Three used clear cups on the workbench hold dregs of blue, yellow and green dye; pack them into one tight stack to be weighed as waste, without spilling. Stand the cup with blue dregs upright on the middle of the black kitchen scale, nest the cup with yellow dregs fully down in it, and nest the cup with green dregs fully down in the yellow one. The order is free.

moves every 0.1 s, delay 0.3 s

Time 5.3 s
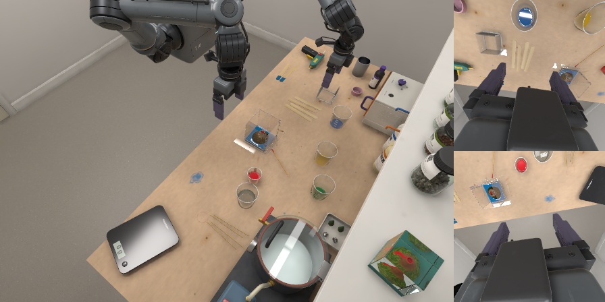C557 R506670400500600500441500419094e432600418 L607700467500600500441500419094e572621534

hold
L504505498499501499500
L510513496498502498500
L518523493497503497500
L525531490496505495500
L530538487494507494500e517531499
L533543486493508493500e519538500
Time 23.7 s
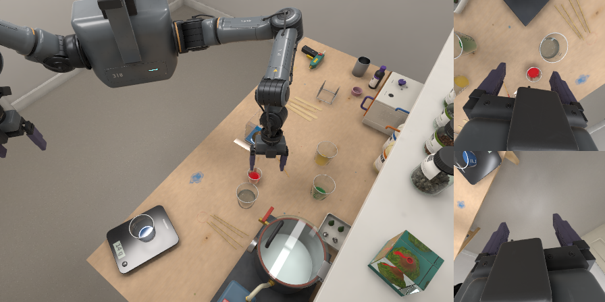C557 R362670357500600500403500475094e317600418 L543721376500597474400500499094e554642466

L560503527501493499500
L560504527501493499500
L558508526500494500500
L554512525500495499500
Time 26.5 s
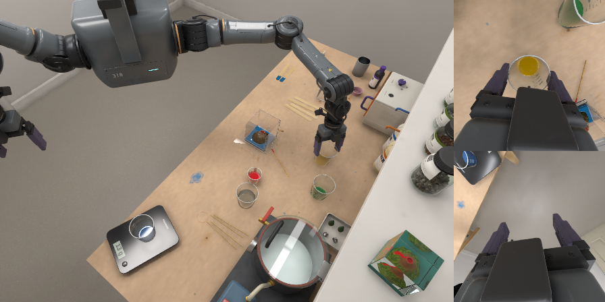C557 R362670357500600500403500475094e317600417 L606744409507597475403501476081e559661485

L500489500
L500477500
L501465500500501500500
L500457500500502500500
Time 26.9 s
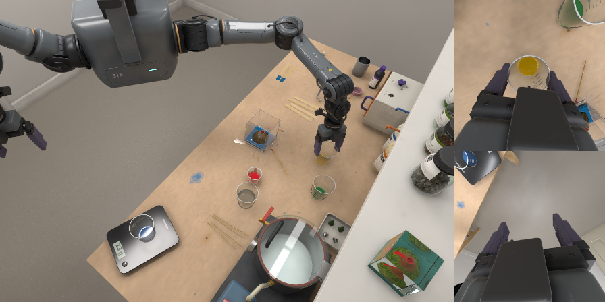C557 R362670357500600500403500475094e317600417 L606744409507597475403501476079e559661485

L498454498500504500500
L495456496501506501500
L488462492501507501500
L479468488500508500500e497482496
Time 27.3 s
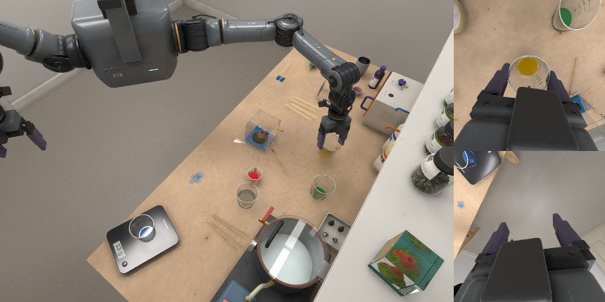C557 R362670357500600500403500475094e317600417 L606730409506596474402501478079e559658486

L469474483500509500500e496479498
L461479478500509500500e497483493
L452486472501509500500e497488489
L445491468500509500500e496488487
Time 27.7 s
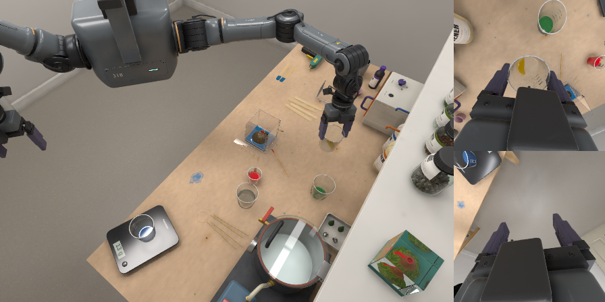C557 R363670357500600500403500475094e317600417 L602714406503596474401500487079e558652484

L443495467500510501500
L443498467500511501500
L443500466500511500500
L442500467500510501500
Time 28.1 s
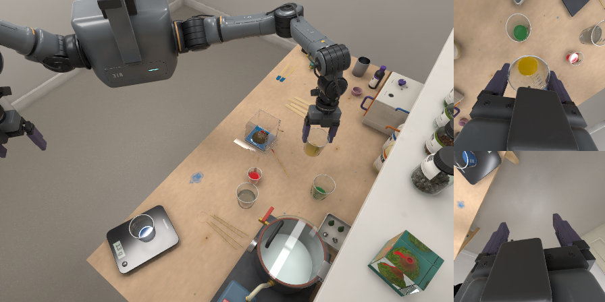C557 R363670357500600500403500475094e317600417 L583706395501597474400501500079e557645480

L443500468500510501500e489487471
L443500467499511501500e486486468
L443499467499511501500e484488466
L443499467500511500500e481490463
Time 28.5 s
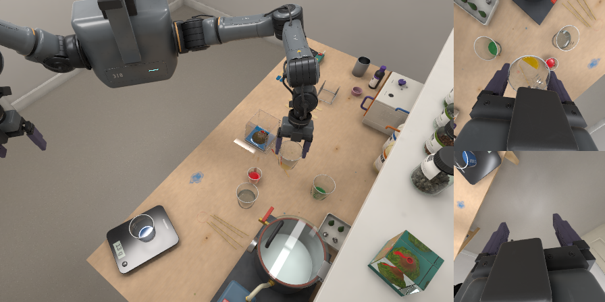C557 R362670357500600500403500475094e317600418 L555705378496597475402500518079e554641469

L442500467500510500500e477491461
L442500467500510501500e474493461
L443499467499510501500e471494461
L444499467499510500500e468495462
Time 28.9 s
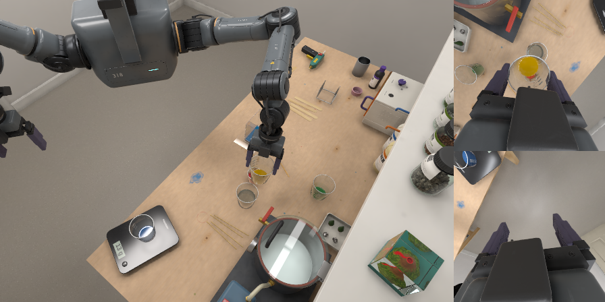C557 R363670357500600500403500475094e317600417 L529705364492597476406500534079e547635453

L444500467500510500500e464497462
L443500467500509500500e460499463
L443500467499508500500e456499465
L443500468500508500500e451501467
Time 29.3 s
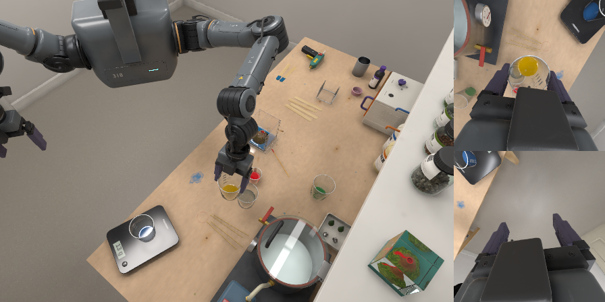C557 R363670357500600500403500475094e317600418 L504705349488597478412500548079e534632435

L446500469500508500500e447503469
L448499470499507501500e445505473
L455500474499504500500
L464500479499502500500
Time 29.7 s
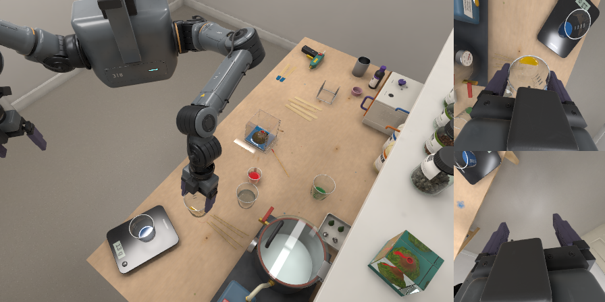C557 R363670357500600500403500475094e317600417 L479705334485597480420500559079e513632419

L475500485500501500500
L485500491
L493499496
L498500498
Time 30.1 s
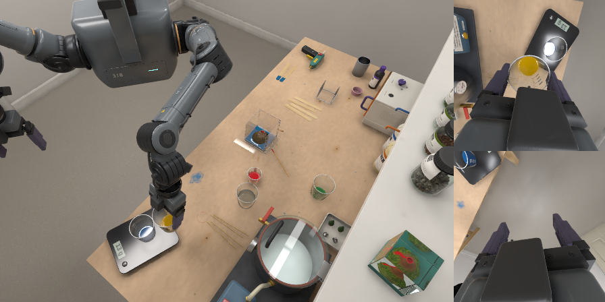C557 R362670357500600500403500475094e317600418 L459705322483597481424500565079e490635409

hold
hold
hold
hold
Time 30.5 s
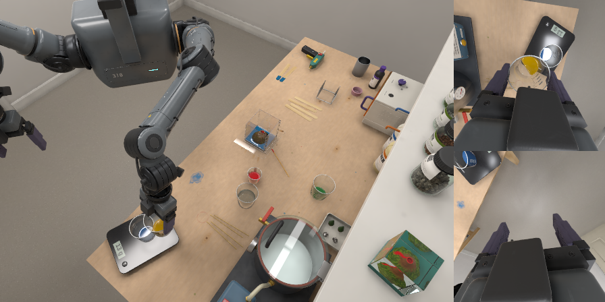C557 R362670357500600500403500475094e317600418 L454705320483597481424500565079e483637407

hold
L491502503
L482505506499500500500
L474508508
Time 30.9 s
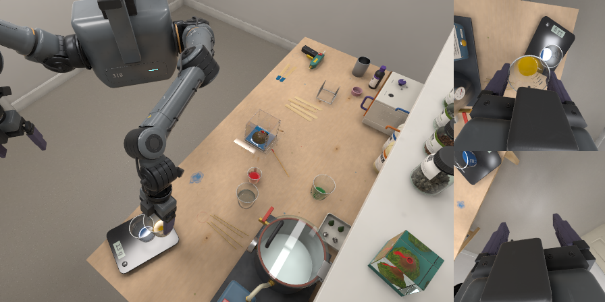C557 R362670357500600500403500475094e317600418 L454705319483597481424500565079e483637407

L469510509
L468512509
L471513508
L479514506
